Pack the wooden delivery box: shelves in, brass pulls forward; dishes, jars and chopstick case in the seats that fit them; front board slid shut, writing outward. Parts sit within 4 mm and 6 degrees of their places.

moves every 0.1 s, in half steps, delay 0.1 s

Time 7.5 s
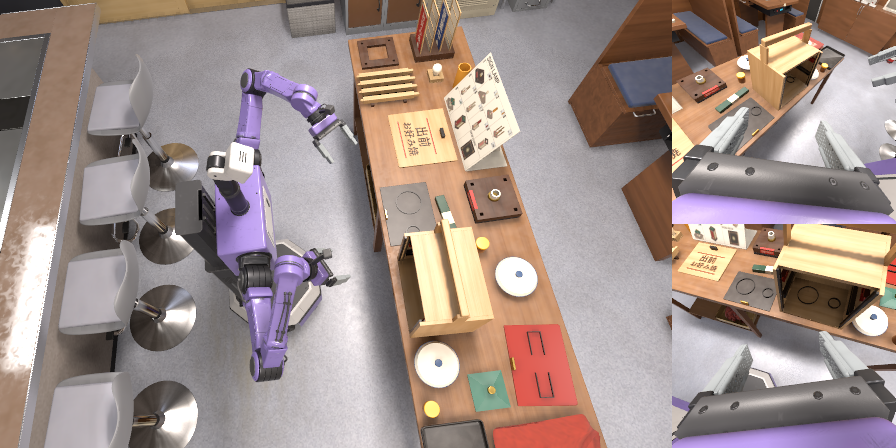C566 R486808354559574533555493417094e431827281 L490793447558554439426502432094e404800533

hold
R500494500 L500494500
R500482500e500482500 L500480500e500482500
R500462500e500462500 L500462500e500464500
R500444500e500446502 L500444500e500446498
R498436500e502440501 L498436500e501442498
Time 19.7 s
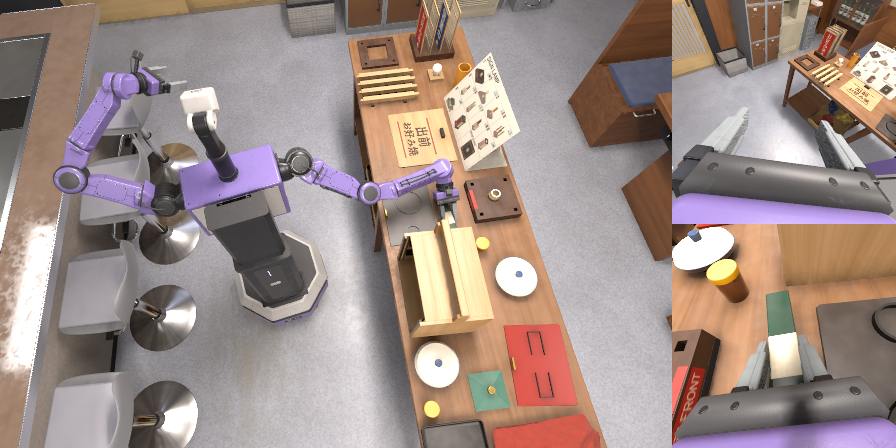C566 R599898432518564426403500476039e511853442 L341776518552554566578502437094e268783421

R497448515500494500500 L462572513500508498500
R494442534500486500500 L446602517498512499500
R490434570500472500500 L435622520498514499500
R488424604500458500500 L433630520498514499500
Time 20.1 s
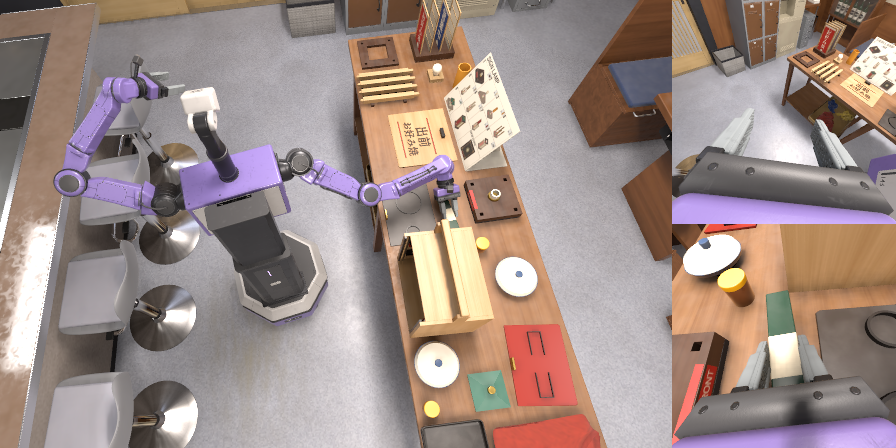C566 R599891434520564426404500473039e511851439 L337785520554554564575502434080e265789420

R485418629500448500500e500482475 L433634520498514499500
R482416640500444500500e505480486 L432634518498512500500
R481416644500442500500e508480498 L432634516500512500500
R477416647498440500500 L434636516500512500500
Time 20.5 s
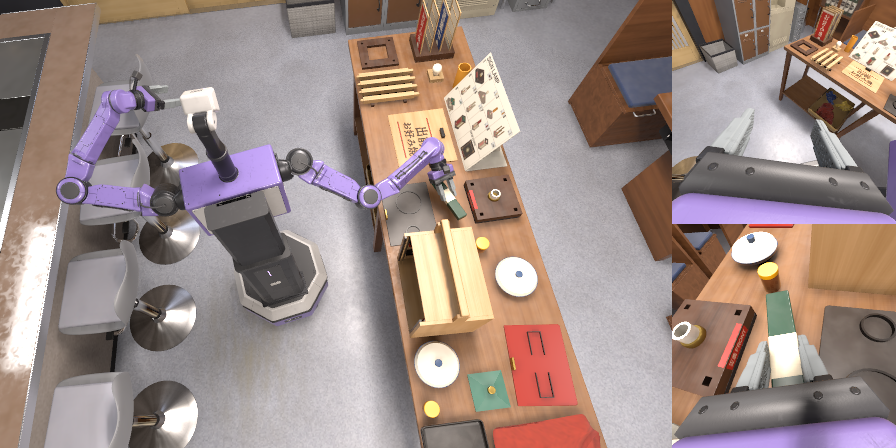C566 R596879452539565434414500449039e511848434 L326806523560554559570501428080e261801417

R474418648500438500500 L433636514500510500500
R467416648500434500500 L433636514498510500500
R460416643500430500500 L433634512498508500500
R451416641500428500500 L436630509498506500500
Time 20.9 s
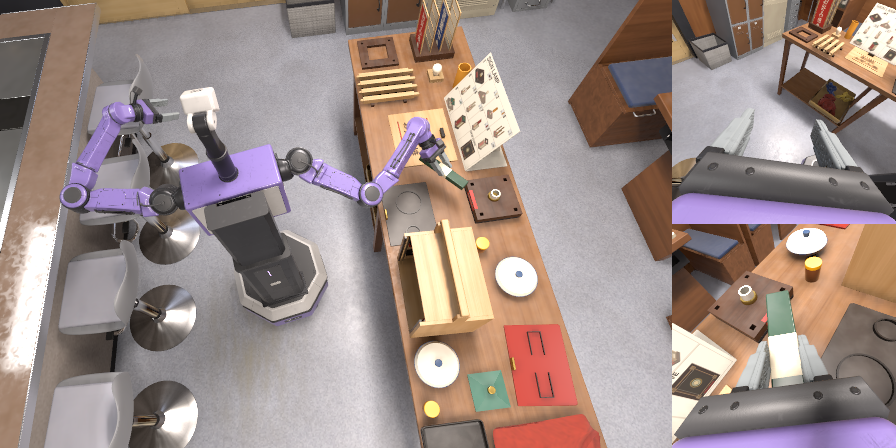C566 R592863479561564454440500420039e513844436 L313831526564554554564500424080e259811415

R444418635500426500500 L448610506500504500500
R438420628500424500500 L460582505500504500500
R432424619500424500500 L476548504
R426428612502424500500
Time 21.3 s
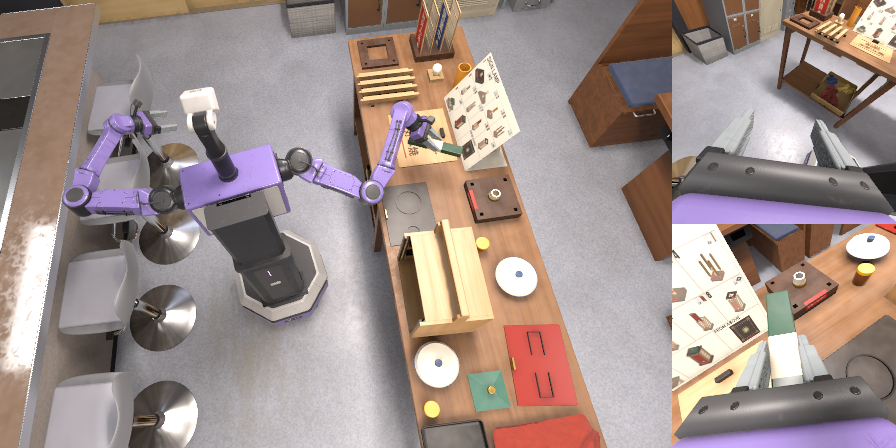C566 R584852499573565479473499404039e514843437 L306848527566554552562500422080e259813415

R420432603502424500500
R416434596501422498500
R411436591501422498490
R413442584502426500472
